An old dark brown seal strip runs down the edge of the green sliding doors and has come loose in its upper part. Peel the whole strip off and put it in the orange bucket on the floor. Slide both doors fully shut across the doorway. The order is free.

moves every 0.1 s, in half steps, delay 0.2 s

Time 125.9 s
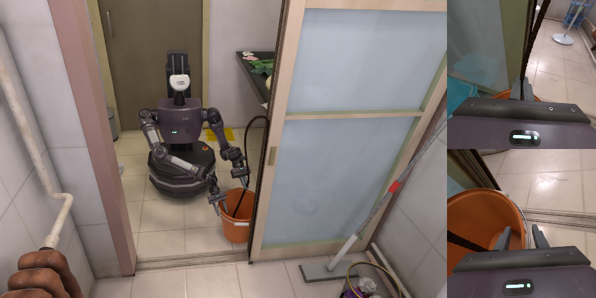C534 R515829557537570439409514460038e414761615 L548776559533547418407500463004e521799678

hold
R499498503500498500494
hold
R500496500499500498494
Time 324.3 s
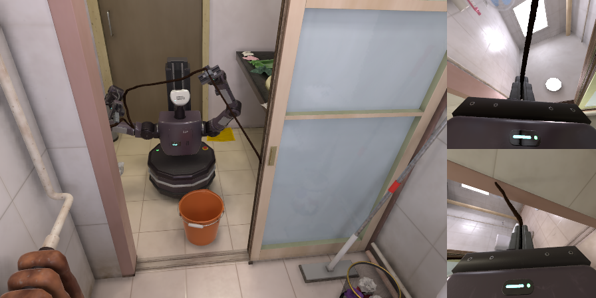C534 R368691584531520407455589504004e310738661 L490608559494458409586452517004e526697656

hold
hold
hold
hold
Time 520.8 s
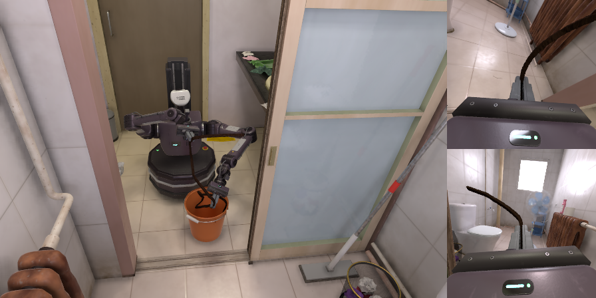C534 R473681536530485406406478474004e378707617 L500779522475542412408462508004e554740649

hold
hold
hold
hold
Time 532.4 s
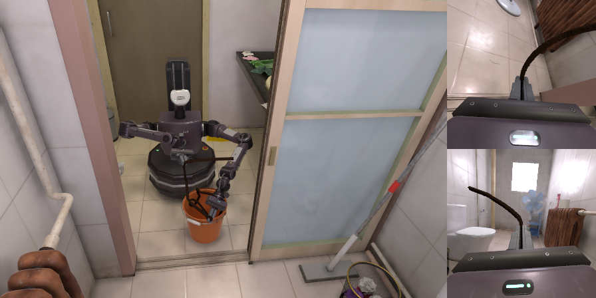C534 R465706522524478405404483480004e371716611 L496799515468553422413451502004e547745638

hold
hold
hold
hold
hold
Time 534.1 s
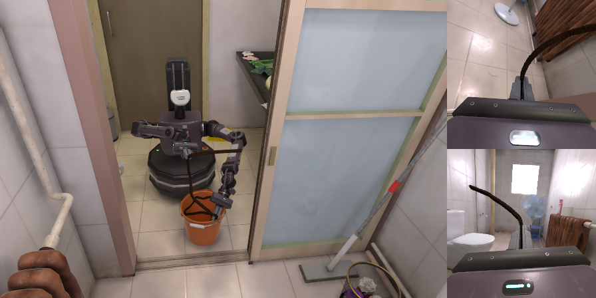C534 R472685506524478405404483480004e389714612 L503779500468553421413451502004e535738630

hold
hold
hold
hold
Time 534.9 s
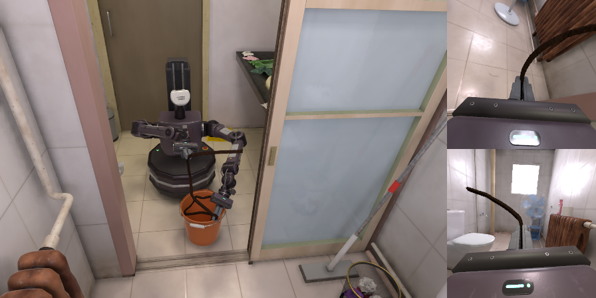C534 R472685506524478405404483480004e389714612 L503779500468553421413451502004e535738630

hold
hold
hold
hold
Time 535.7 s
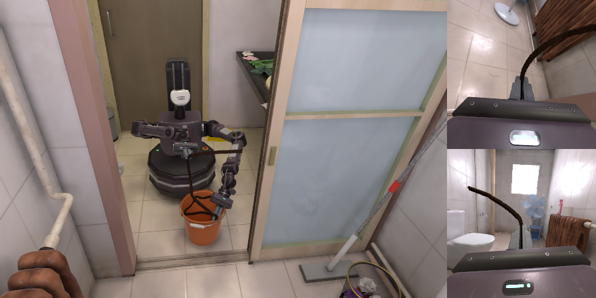C534 R472685506524478405404483480004e389714612 L503779500468553421413451502004e535738630

hold
hold
R499492513 L501496516488510501500
R501488523 L503494529476518500500
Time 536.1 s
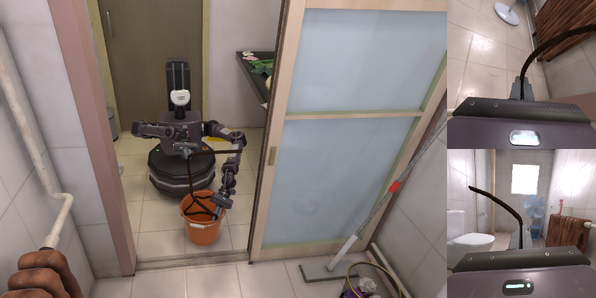C534 R472685506524478405404483480004e389714612 L503779500468553421413451502004e535738630

R502486528497500499500 L504492534471520500500
R501488526 L501492533471520500500
R500488524 L502492535470520501500
R502486528 L502492535471518503500
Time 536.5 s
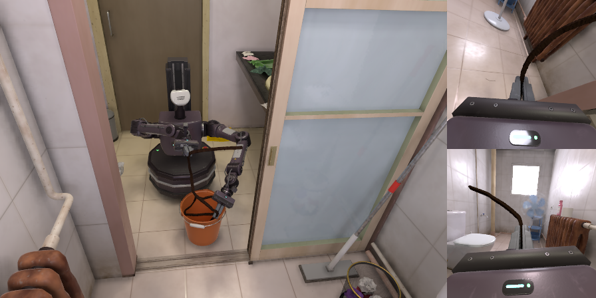C534 R473683511524477406404483480004e387712613 L504778505459540418414454521004e547743639

R502486528 L502492535471518503500
R501486526497502499500 L502490535471518503500
R501490526e499490506 L505490535471516503500
R502488528499500498500e497490507 L502492535469516504500
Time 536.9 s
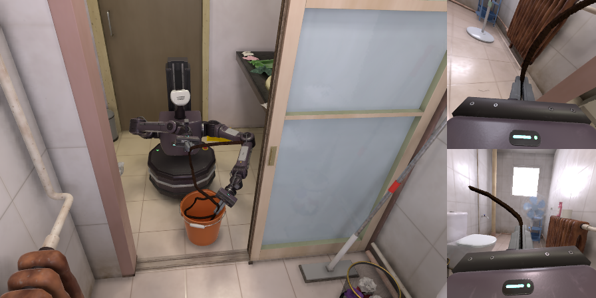C534 R473681516524477406403483480004e386711614 L504777513447521418419459542004e554749646

R502486528499500498500 L503492537469516504500
R502488525 L503492537470516506500
R501488526 L503490537470514506500
R501488526497500499500 L504490538471512507500
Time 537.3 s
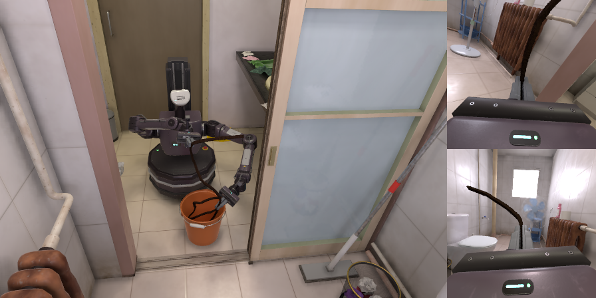C534 R474678522524476406403484480004e385708615 L505775521438501422426468559004e557756650

R501486526 L504492538471512507500
R501486526 L506492537471512507500
R501486526 L506492537472512509500
R504488527497502499500 L504490538472512512500
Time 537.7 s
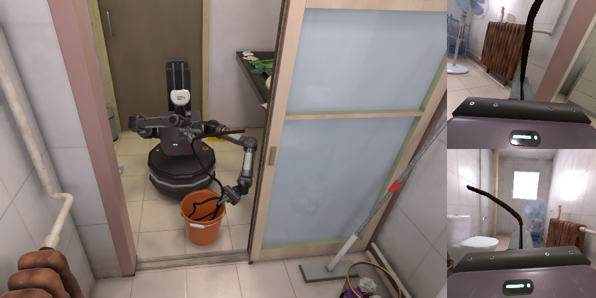C534 R475676528524475406403483480004e384707616 L507774529431481430433479571004e557763652

R504488527 L504490538472510512500
R501490523 L505492535473508511500
R498492516 L501494523483506507500
R497496507
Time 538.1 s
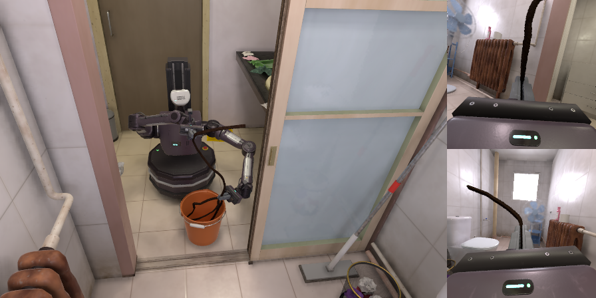C534 R476674533523473406403483481004e384706617 L508772537429462441440489579004e555773651

hold
hold
hold
hold
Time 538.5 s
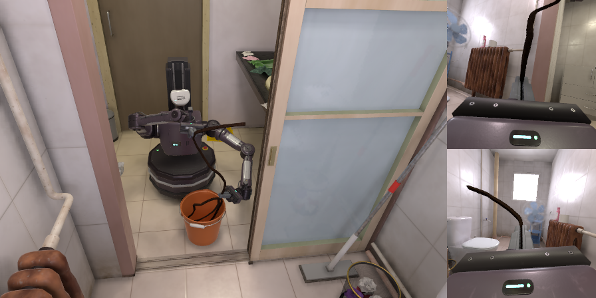C534 R476673534523474406403483481004e384706617 L509772539429458444442492581004e554774651

hold
L498496501
hold
hold
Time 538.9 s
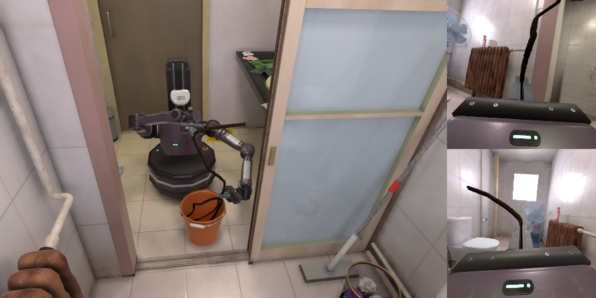C534 R476673534523474406403483481004e384706617 L509772539429458444442491581004e554774651

hold
hold
hold
hold
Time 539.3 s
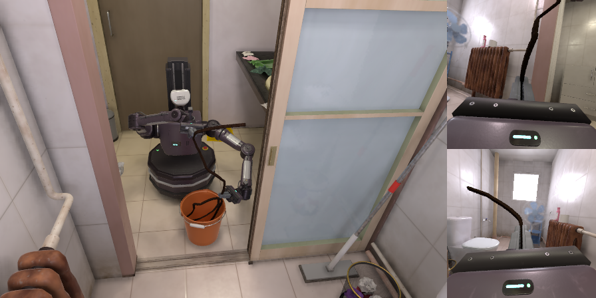C534 R476673534523474406403483481004e384706617 L509772539429458444442491581004e554774651

hold
hold
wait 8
L498496501499502498540
L498498501499500498540
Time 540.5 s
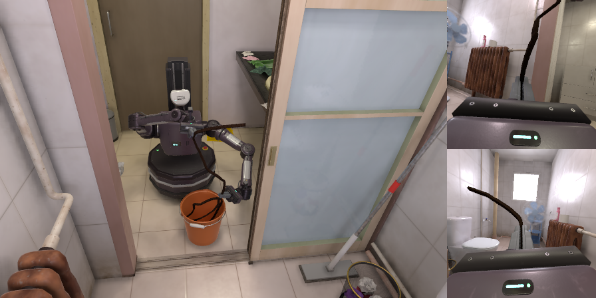C534 R476673534523474406403483481004e384706617 L509772539429458444442491581004e554774651

L498498501500500500540
L499498503500500500540
L499498503500500500539
hold
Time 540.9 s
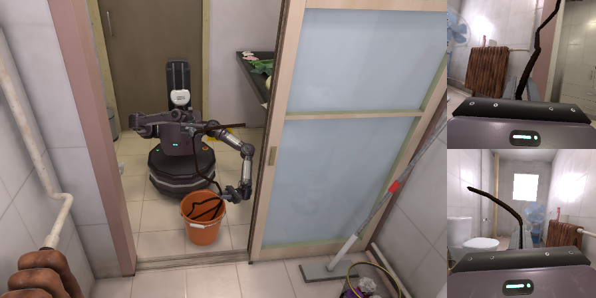C534 R476673534523474406403483481004e384706617 L509772539428458444442492581036e554774651

hold
hold
hold
hold
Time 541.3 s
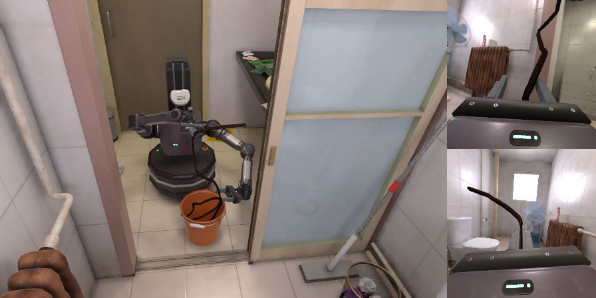C534 R476673534523474406403483481004e384706617 L509772539429458444442491581060e554774651

hold
hold
hold
hold
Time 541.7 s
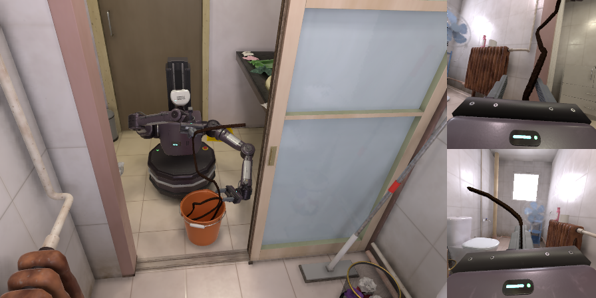C534 R476673534523474406403483481004e384706617 L509772539429458444442491581060e554774651

hold
hold
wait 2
R498490501 L517504522
R499480498 L538510542
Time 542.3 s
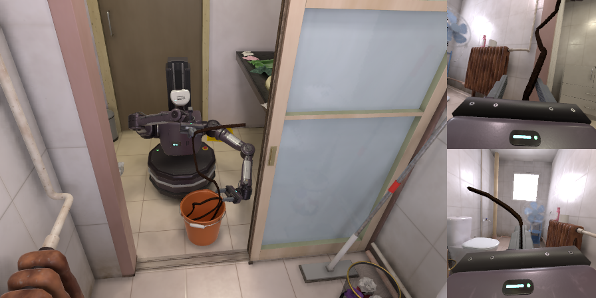C534 R476673534523474406403483481004e384706617 L509772539429458444442491581060e554774651

R496462483496500498500 L546504543
R493446464493500497500 L543492539
R492440457492500498500 L542486534e513494523
R493442461 L540486531e511494519
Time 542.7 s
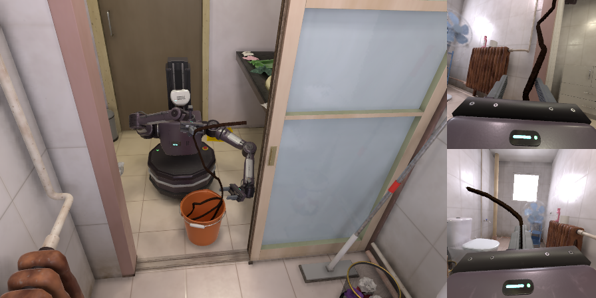C534 R476667531523472407403484481004e387705619 L517773546429458444442491581060e559773658

R494466477494500499500 L525490519e506494508
R495488496497500499500 Le499502498
R496498501
hold
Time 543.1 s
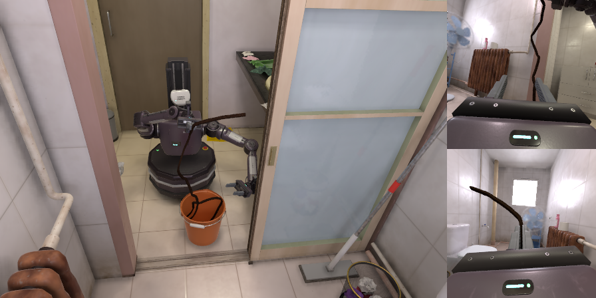C534 R475658524523468408403484481004e391704620 L524771551429458444442491581060e561771661

hold
hold
hold
hold
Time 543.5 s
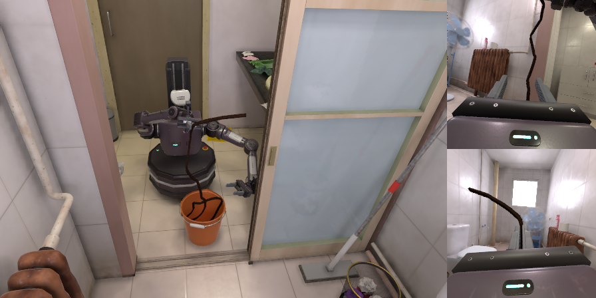C534 R475658524523468408403484481004e391704620 L524771551429458444442491581060e561771661

hold
hold
hold
hold
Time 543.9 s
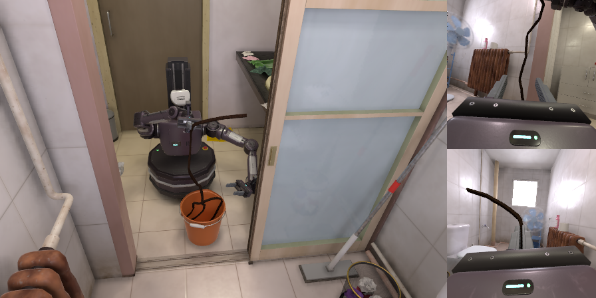C534 R475658524523468408403484481004e391704620 L524771551429458444442491581060e561771661

hold
hold
hold
hold
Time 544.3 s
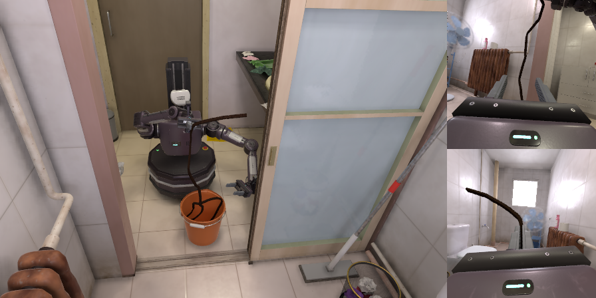C534 R475658524523468408403484481004e391704620 L524771551429458444442491581060e561771661

hold
hold
hold
hold
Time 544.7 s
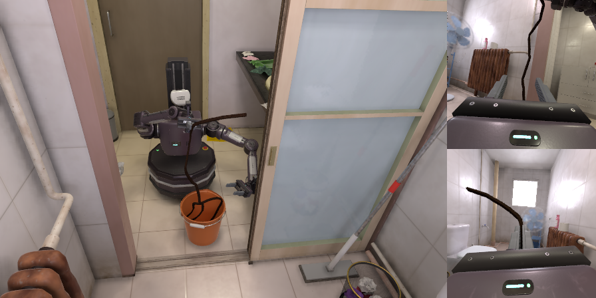C534 R475658524523468408403484481004e391704620 L524771551429458444442491581060e561771661

hold
hold
L490498507512500497490
L482502512524500493500
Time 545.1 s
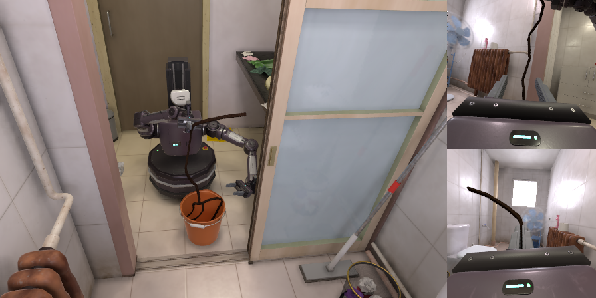C534 R475658524523468408403484481004e391704620 L524771551429458444442491581060e561771661

L480502516529500490500
L481506515532500490500
L482504517533500492500
L481504518532498493500
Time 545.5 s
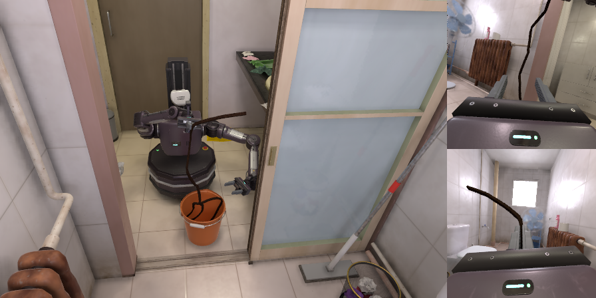C534 R475658524523468408403484481004e391704620 L520772554427472438441480578050e566762672

L481504515532496493500
L481506515532496493500
L482504517532496493500
L482504517533494495500
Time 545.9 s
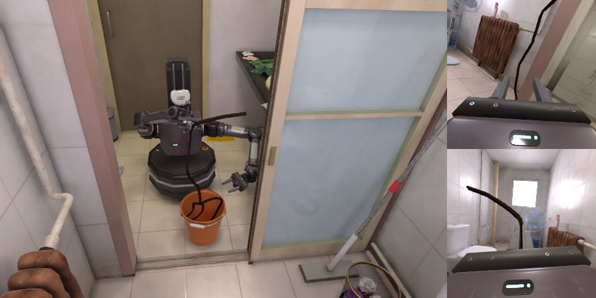C534 R475658524523468408403484481004e391704620 L516773557427492432438465570050e568757682

L482506517533492495500
L482506517533492495500
L483504518533492495500
L482504517534490496500
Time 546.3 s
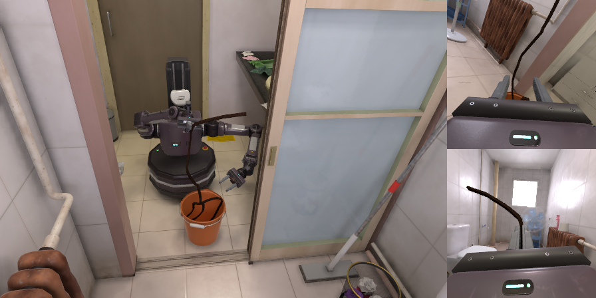C534 R475658524523468408403484481004e391705620 L513775561431512429433452557050e568755688

L480510513533488499500
L475512510532488500500
L472514509533486502500
L472514509533484502500
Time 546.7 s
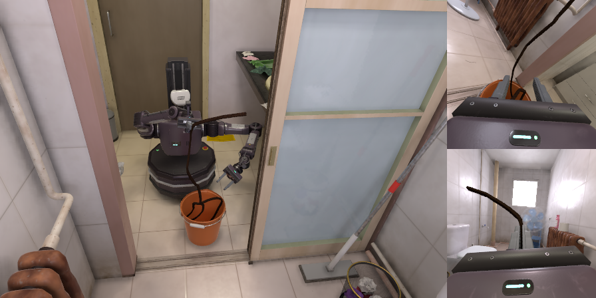C534 R475658524523468408403484481004e391705620 L509777564437531428429441537050e568753689

L474514508531484503500
L474512508531482503500
L473512511530480501500e497482471
L473512511530480501500e494474466
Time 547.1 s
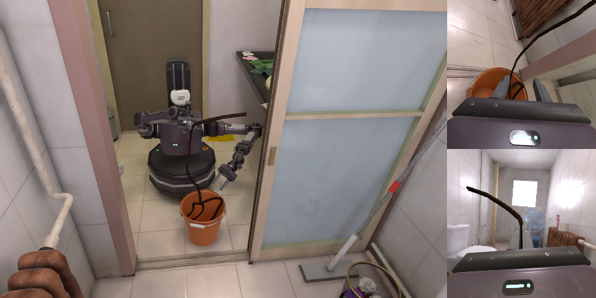C534 R475658524523468408403484481004e391705620 L503781565445547431427433513050e568751684

L475512510530480501500e491476458
L475514510530480501500
L473514511529478504500
L473512511528476503500
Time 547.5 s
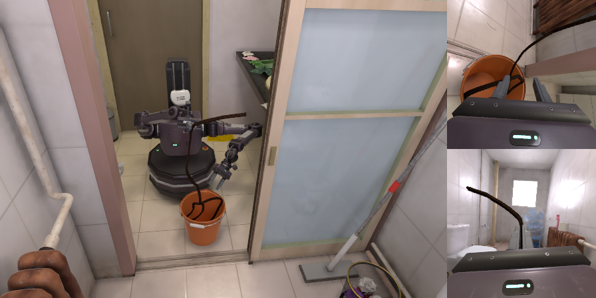C534 R475658524523468408403484481004e392705620 L498783568455561436428432486050e567747676

L473510511527476501500
L473512511528476503500
L475512512528476503500
L475512510527474501500
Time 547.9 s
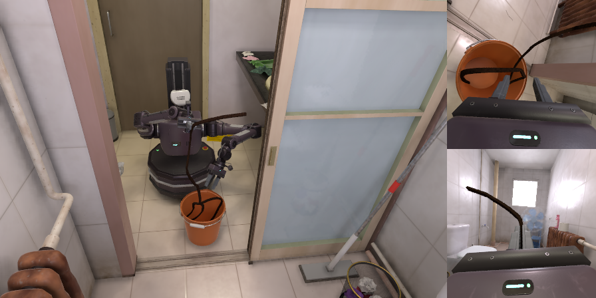C534 R475658524523468408403484481004e392705620 L492787570464574443434437459050e563742665

L478514503524474500500
L480516499521476503500
L481518496519476504500
L482518495519476504500
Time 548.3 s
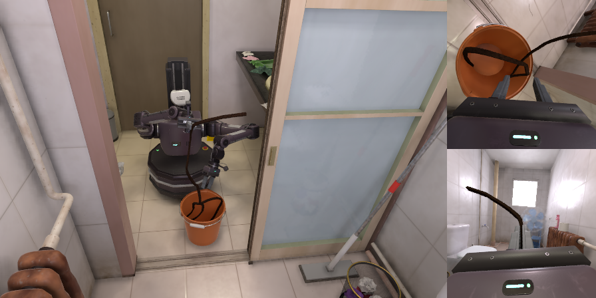C534 R475658524523468408403484481004e392705620 L487790571473584453446446436050e557737655

L482518495519474504500
L482516495517474503500
L482516495517474503500e468488464
L485516496516476502500e467480469
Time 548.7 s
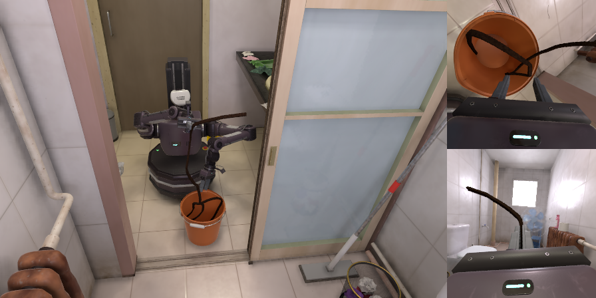C534 R475658524523468408403484481004e392705620 L483794570479590461461456419050e551735646

L489508498510486500500
hold
hold
hold
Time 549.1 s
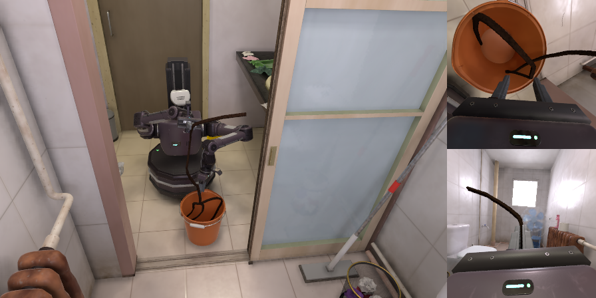C534 R475658524523468408403484481004e391705620 L481797569483593467474463411050e546733642

hold
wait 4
L489506488492492491494
L479514476485486481500
L472518473483484475500e438472455
